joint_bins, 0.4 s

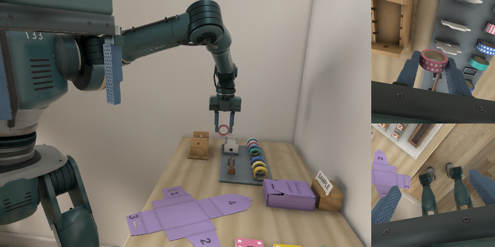R joints 114 12 -90 82 -67 98 -109, 443 -1 1131, 0 0 -100, 0 -100 0, 110. L joints 110 27 107 97 -106 -63 8, 193 636 911, 0 0 -100, 80 60 0, 40. Torso joints 391. Base. Camera 748 -107 1186, -69 67 -27, 70 72 2

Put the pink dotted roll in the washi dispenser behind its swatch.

128 128 128 128 128 128 128 255 142 149 114 154 133 136 79 88 128 128 128 128
